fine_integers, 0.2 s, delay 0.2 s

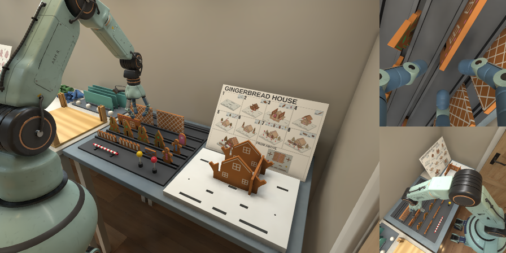R 496 39 115, -1 -1 -100, 98 -17 -1, 43, tips 0 -30 147, 26 15 147, -25 15 147. Base. Camera -283 -556 573, 81 33 -49, 38 -92 1
49582,3932,11507,24058,20194,-180,4289,0,-2953,14657,2556,1504,14673,-2510,1484,14651,0,0,0

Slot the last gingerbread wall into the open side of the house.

51114,10270,10038,23529,20792,-13,4308,0,-2956,14647,2534,1490,14640,-2531,1477,14617,-4,-12,-1
